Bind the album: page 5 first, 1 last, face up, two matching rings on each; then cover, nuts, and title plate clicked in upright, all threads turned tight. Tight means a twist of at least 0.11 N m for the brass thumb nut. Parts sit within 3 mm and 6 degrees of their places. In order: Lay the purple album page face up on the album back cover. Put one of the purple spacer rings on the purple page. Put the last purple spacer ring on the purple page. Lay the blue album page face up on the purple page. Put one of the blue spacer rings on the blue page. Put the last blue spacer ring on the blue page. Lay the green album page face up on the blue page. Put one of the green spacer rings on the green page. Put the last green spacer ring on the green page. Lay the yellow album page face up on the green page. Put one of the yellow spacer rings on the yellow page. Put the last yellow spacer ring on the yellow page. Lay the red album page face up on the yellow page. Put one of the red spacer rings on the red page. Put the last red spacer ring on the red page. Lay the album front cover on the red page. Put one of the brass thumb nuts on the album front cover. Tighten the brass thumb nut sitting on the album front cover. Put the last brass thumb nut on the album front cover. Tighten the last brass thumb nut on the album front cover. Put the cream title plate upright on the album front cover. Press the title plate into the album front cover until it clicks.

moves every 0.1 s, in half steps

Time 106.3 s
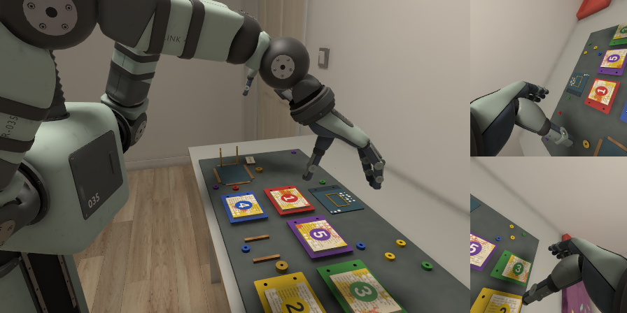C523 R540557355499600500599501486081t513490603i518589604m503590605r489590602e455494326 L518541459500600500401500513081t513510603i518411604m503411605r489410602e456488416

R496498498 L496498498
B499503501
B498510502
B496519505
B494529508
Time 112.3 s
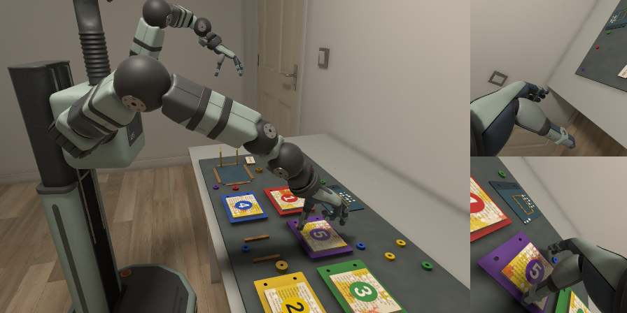C523 R545605390501600501597499523081t513489603i520589604m505590605r491534556e460521373 L492541562500600500400500498081t513510603i518411604m503411605r489410602e437488510

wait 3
R496496503
hold
R497496501
hold
hold
R496512503
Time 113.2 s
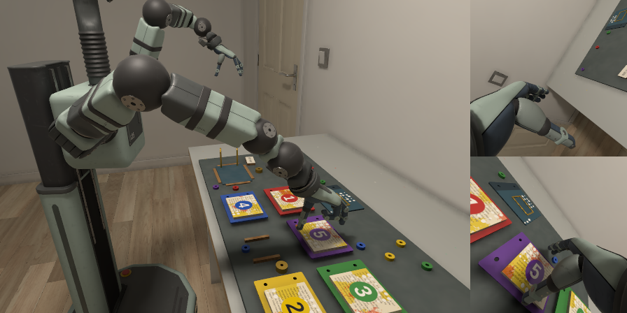C523 R545605390501600501597499523081t513489603i520589604m505590605r491534556e460521373 L492541562500600501400500498081t513510603i518411604m503411605r489410602e437488510

R498526504
R498530504
R499524502t500502501i500496501m500498500
R497516501t500505501i500492501m500495500
R497508501t500504501
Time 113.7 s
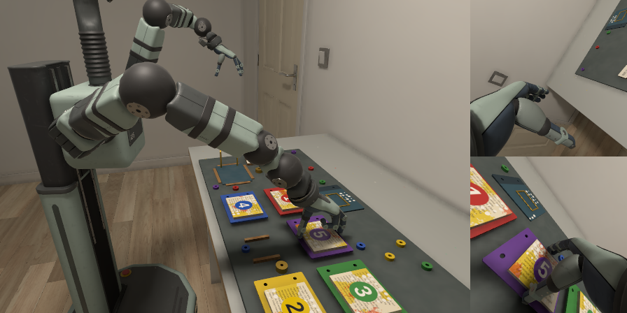C523 R545611390501600501597499523081t513492604i520585605m505588605r491534556e462524373 L492541562500600501400500498081t513510603i518411604m503411605r489410602e437488510

R497502501t500504501i500495500m500495500
Rt500502500i500501500m500495500
Rm500495500
Ri500499501m500499500
Rt500510502i500494501m500497500r500500499
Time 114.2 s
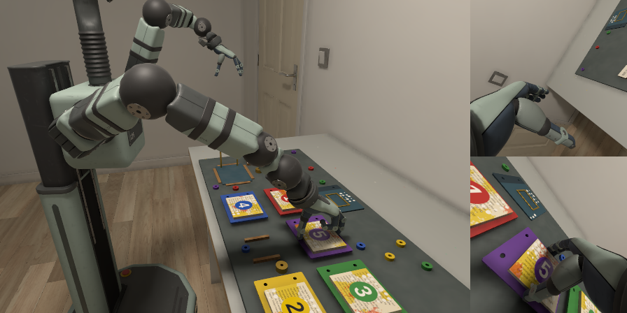C523 R545611390501600501597499523078t513493604i520583605m505583605r491534556e462524373 L492541562500600500400500498081t513510603i518411604m503411605r489410602e437488510

Rt500518503i500490501m500493500r500500497
Rt500523503i500489501m500490500
Rm500490500
R499496502i499489501m500489500r500500498
R493488508r500500498
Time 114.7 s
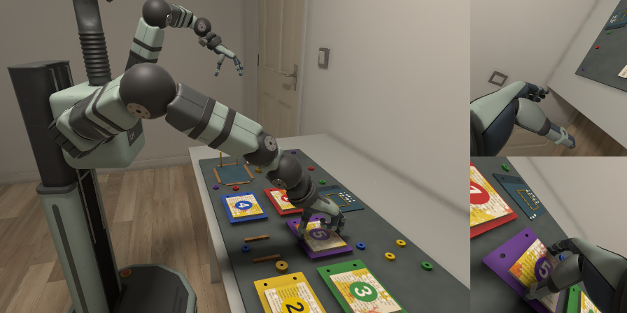C523 R545611390500600501597499523075t513494605i520582605m505582605r491534552e462524374 L492541562500600501400500498081t513510603i518411604m503411605r489410602e437488510

R487476520r500500498
R474464540
R462458561m500490500r500500498
R451464578
R444472590
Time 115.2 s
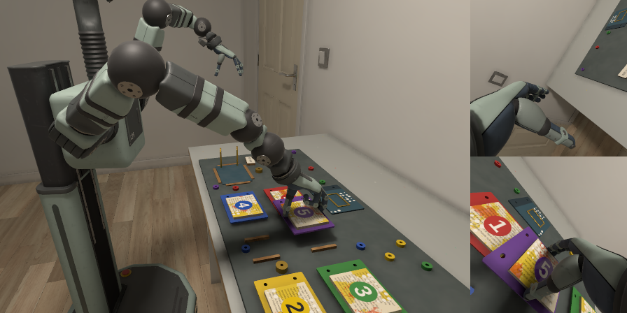C523 R537603404501600501597499523075t512494605i520582605m505582605r491534550e458516375 L492541562500600501400500498081t513510603i518411604m503411605r489410602e437488510

R441478596r500501498
R443480597e497468535
R441480596e499470540
R441480596e499468547
R440480597r500501499e501468557
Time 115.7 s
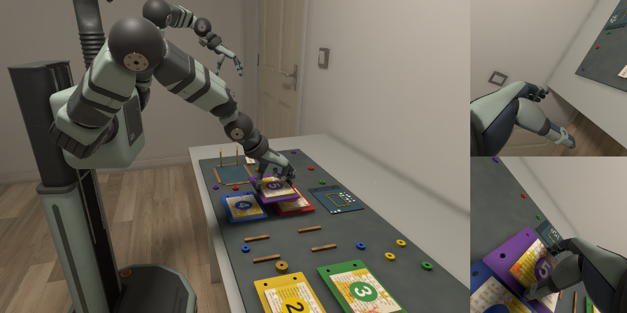C523 R522598429501600501597499523075t512494605i520582605m505582605r491535548e456506385 L492541562500600500400500498081t513510603i518411604m503411605r489410602e437488510

R441478596e500468564
R439480595e499470570
R439480595e497472573
R441480596499500502500e494474579
R442480594
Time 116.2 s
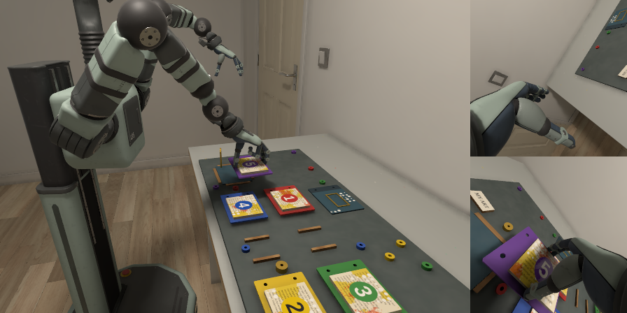C523 R507593454501600500597499523075t512494605i520582605m505582605r491536547e455498403 L492541562500600500400500498081t513510603i518411604m503411605r489410602e437488510

R444482590
R448484583
R457490566
R469496545
R483500523
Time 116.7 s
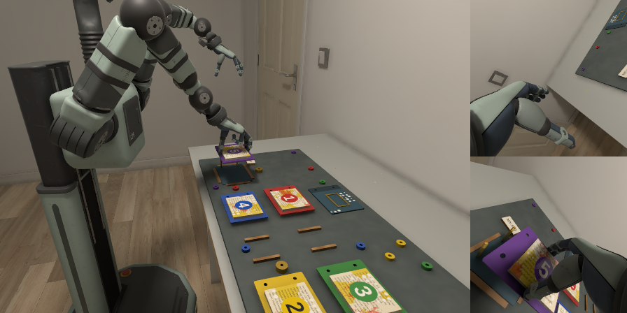C523 R497590472501600500597499523075t512494605i520582605m505582605r491536547e451494420 L492541563500600500400500498081t513510603i518411604m503411605r489410602e437488510

hold
hold
hold
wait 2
Rt502521502i499489501
R497498496
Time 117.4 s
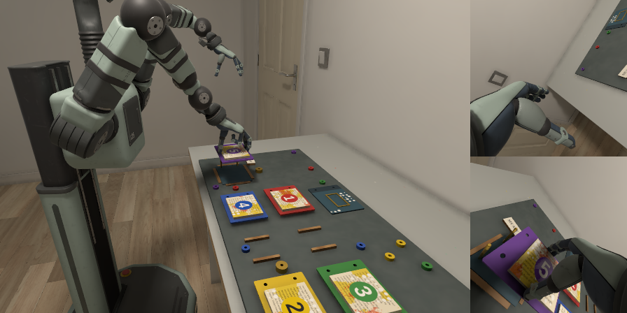C523 R497590472501600500597499523075t513494605i520582605m505582605r491536547e450494421 L492541563500600500400500498081t513510603i518411604m503411605r489410602e437488510

hold
hold
hold
R497502514498500499500
R495506529496500498500t500521502
